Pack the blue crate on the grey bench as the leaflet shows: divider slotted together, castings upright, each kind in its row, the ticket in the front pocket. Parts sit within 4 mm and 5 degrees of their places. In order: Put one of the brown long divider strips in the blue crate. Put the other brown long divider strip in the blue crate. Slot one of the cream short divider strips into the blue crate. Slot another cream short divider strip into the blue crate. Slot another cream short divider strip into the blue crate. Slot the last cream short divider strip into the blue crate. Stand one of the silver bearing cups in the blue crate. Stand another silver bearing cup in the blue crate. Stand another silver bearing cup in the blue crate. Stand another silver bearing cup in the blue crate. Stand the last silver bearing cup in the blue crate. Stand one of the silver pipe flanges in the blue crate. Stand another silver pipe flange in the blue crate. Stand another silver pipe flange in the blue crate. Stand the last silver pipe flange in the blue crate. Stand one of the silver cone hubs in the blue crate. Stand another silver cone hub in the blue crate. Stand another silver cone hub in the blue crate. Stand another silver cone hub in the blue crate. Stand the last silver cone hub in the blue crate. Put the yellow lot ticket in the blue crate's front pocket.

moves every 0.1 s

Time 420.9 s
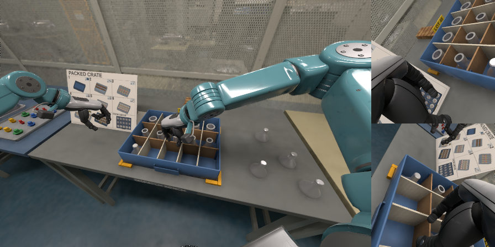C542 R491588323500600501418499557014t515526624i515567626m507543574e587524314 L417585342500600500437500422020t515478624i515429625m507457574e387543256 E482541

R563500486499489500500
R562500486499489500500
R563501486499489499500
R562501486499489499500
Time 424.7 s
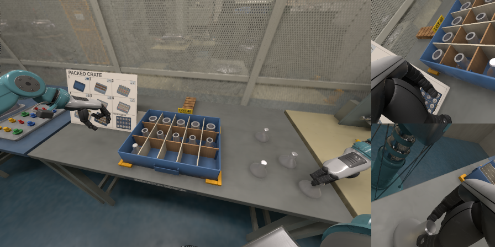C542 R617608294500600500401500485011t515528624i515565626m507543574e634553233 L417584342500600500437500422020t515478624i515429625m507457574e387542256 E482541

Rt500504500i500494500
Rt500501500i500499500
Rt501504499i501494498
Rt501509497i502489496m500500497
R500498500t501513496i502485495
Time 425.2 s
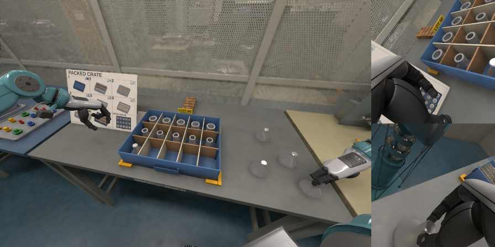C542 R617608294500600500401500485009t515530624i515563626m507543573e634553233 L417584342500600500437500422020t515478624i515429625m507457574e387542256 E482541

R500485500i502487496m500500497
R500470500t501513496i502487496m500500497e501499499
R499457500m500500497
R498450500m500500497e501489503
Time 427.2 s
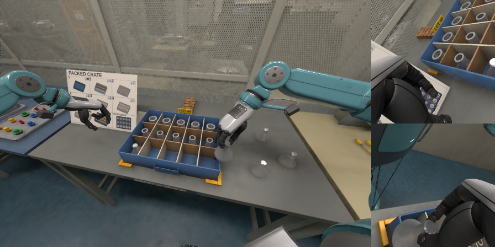C542 R534581315500600499410500455008t515530624i515562625m507545562e616539296 L417585342500600500437500422020t515478624i515429625m507457574e388543256 E482541

R470505508
R485510504501499501500
R495508502
R499503501
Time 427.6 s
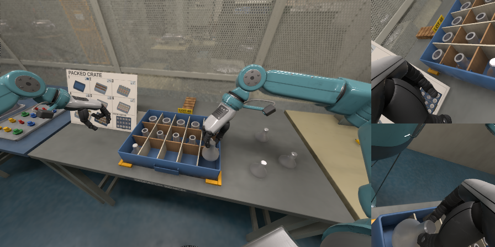C542 R525584317500600500412500453008t515530624i515562625m507545562e610539303 L417584342500600500437500422020t515478624i515429625m507457574e387542256 E482541

R500500500500500500500
hold
R500502500
R499515500
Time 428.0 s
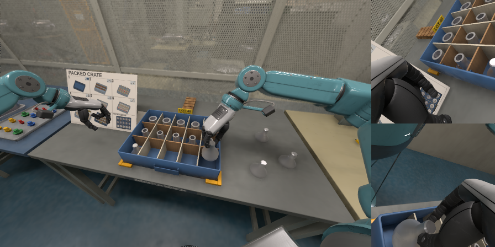C542 R525584317500600500412500453008t515530624i515562625m507545562e610539303 L417584342500600500437500422020t515478624i515429625m507457574e387542256 E482541

R498530498
R499539498
R500540499
R500534500e497509502
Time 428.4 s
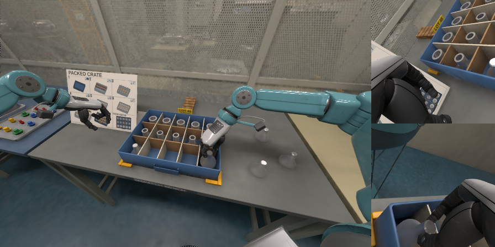C542 R525600317500600500412500453008t515530624i515562625m507545562e609545303 L417585342500600500437500422020t515478624i515429625m507457574e387542256 E482541

R500526500
R500513500
hold
hold
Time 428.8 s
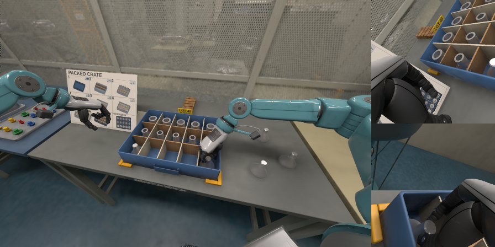C542 R525607316500600500412500453008t515530624i515562625m507545562e609546303 L417584342500600500437500422020t515478624i515429625m507457574e387542256 E482541

hold
Rt501510497i502490497
Rt500503499i500497499
Rt500499500i500501500
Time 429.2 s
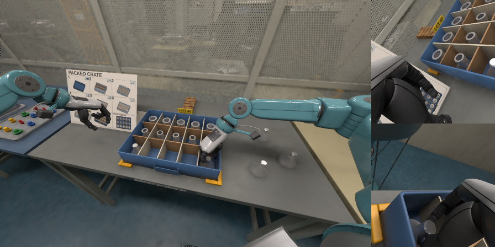C542 R525607316500600500412500453009t515530624i516563625m507545562e609546303 L417584342500600500437500422020t515478624i515429625m507457574e387542256 E482541

Rt500499500i500501500
Rt500498500i500502500
R500497500t500498500i500502500
R500486500
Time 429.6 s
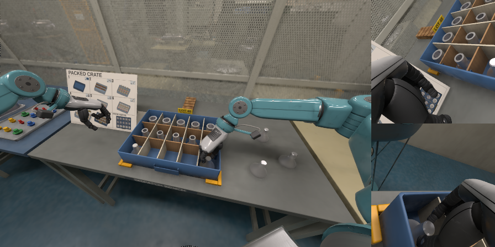C542 R525606316500600500412500453013t515527624i515565625m507545562e609546303 L417584342500600500437500422020t515478624i515429625m507457574e387542256 E482541

R501473500i500502500m500499503
R504464500500502499500m500499506
R509462500500506499500m499500507
R520471498500514500500m499500506
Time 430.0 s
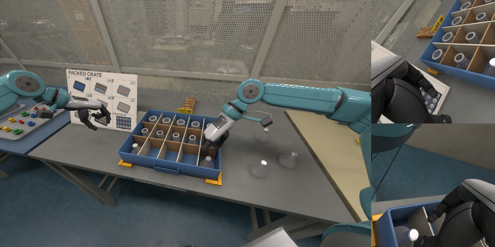C542 R527592316500600500410501457014t515527624i515567626m507544568e612542301 L417584342500600500437500422020t515478624i515429625m507457574e388542256 E482541

R533484498499522500500m500500505
R541494497499527500500m500499504
R544498497500529500500m500500502
R545500497500530500500m500500502
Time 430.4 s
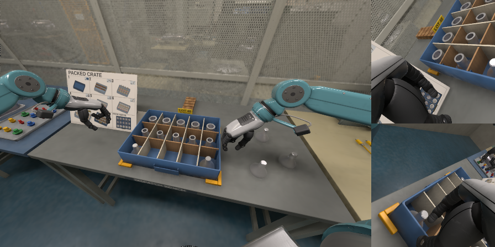C542 R545588315500600500400500499014t515526624i515568626m506543573e627542282 L417584342500600500437500422020t515478624i515429625m507457574e387542256 E482541

R546500496500530500500
R546500496500530499500e519505441
R546500497500530499500e512508443
R545500497500530500500
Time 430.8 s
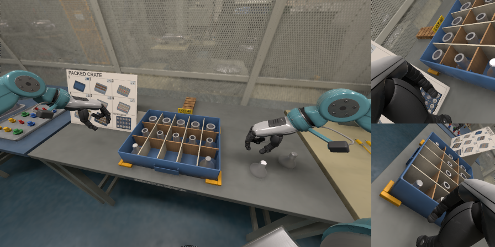C542 R565588314500600500410500543014t515526624i515568626m506543574e635544256 L417584342500600500437500422020t515478624i515429625m507457574e387543256 E482541

R543502497500528500500
R532512497500521499500
R519521498500512499500
R508525500500505499500
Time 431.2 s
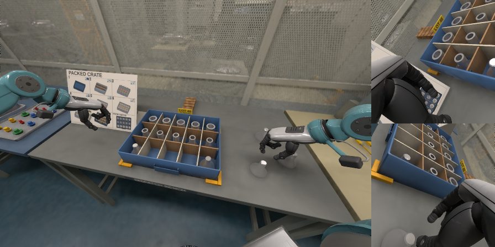C542 R577592313500600500424500565014t515526624i515568626m506543574e636545239 L417584342500600500437500422020t515478624i515429625m507457574e387543256 E482541

R503522501500502500500
R500513500
hold
hold
R500500500
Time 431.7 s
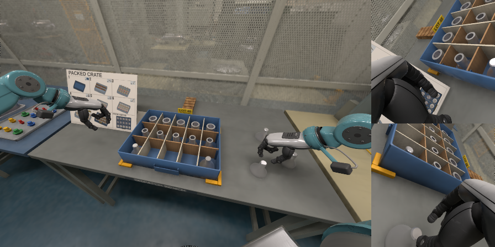C542 R578599313500600500425500566014t515526624i515567626m506543574e636544238 L417584342500600500437500422020t515478624i515429625m507457574e387543256 E482541

hold
hold
R500511500t501496500i500503500e500503501
R500522500e500503503
R500522500t500497500e500501504
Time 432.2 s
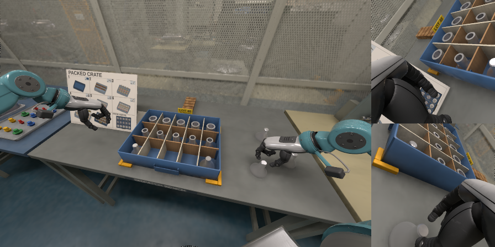C542 R578603313500600500425500566018t515524624i515570626m506543574e636545239 L417584342500600500437500422020t515478624i515429625m507457574e387542256 E482541

R500517500e500500504
R500510499
hold
hold
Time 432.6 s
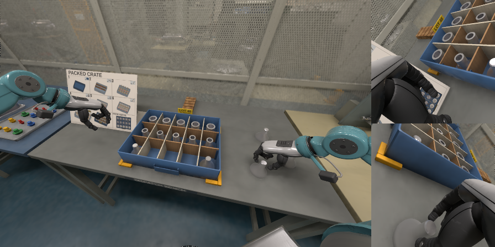C542 R578608312500600500425500566019t515523624i515570626m506543574e636545240 L417584342500600500437500422020t515478624i515429625m507457574e387542256 E482541

R501500500499500500500
hold
hold
R499500500
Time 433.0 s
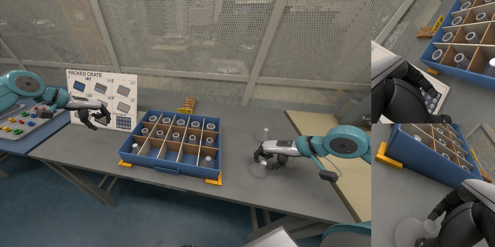C542 R578608313500600499425501566019t515523624i515570626m506543574e636545240 L417584342500600500437500422020t515478624i515429625m507457574e387542256 E482541

hold
Rt500505500i500494500
hold
Ri500494500
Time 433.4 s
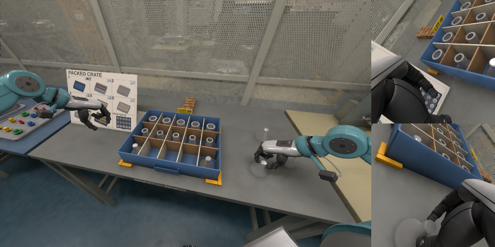C542 R578608313500600499425501566014t515526624i516566626m506543574e636545240 L417584342500600500437500422020t515478624i515429625m507457574e387542256 E482541

Rt500504500i500494500
Ri500494500
Rt500503500i500499499
Ri501495498
Rt500507498i501490497m500500497
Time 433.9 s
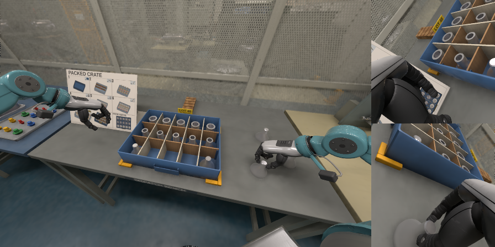C542 R578608313500600499425501566009t515529624i516563625m506543574e636545240 L417584342500600500437500422020t515478624i515429625m507457574e387542256 E482541

Rt501512497i502485496
Rt501512496m500500497
R500491500t501513496i502486496m500500497
R500477500m500500497
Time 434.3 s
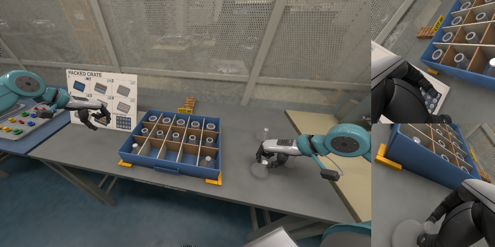C542 R578605312500600499425501566008t515529624i515561626m507543570e636545240 L417584342500600500437500422020t515478624i515429625m507457574e387542255 E482541

R500461500m500500497
R499448500e500501497
R491449504m500500497e501503511
R480459510500501500500
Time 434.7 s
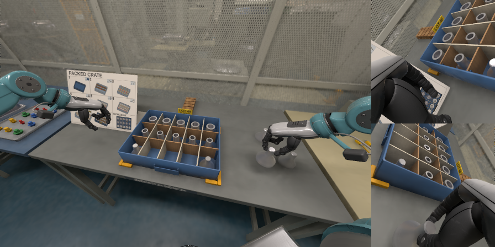C542 R575586314500600500425500567008t515529624i515561626m507544567e636545241 L417585343500600500437500422020t515478624i515429625m507457574e387543256 E482541

R466474517500502500500m500500497
R453489523500503500500
R445497526500504500500m500501497
R442499525501504500500
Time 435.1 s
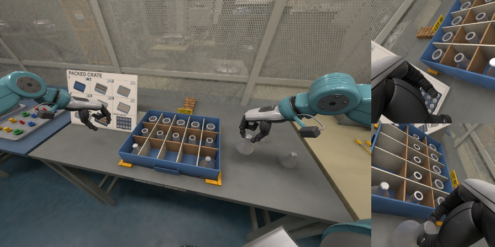C542 R555581324501600499429501570009t515529624i515561626m507544564e633542265 L417585343500600500437500422020t515478624i515429625m507457574e388543256 E482541

R441500517501503500500
R440500506501503501500
R439499497501504501500
R438499490501504500500e453494557
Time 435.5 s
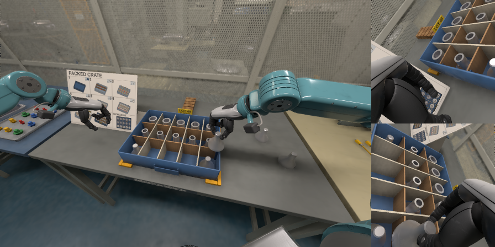C542 R528581325500600500432500574009t515529624i515561626m507545563e619540292 L417585343500600500437500422020t515478624i515429625m507457574e387543256 E482541

R440500488500503500500e450493551
R446500489500503500500e449493542
R459502491
R475508493501501501500
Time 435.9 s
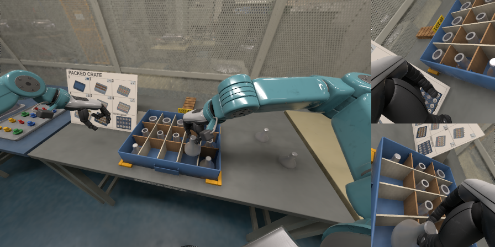C542 R508582321501600500435500576009t515529624i515561626m507545563e598537311 L417584342500600500437500422020t515478624i515429625m507457574e388542256 E482541

R488509497
R497505499
hold
hold
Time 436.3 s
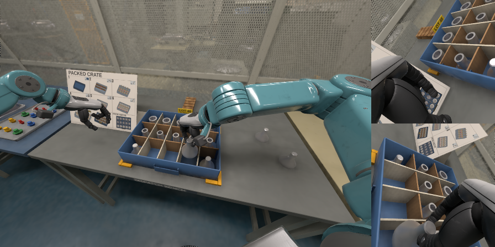C542 R506584320500600500435500576009t515529624i515561626m507545563e595539312 L417584342500600500437500422020t515478624i515429625m507457574e387542256 E482541

hold
R498515501
R497531502
R498540501499500500500
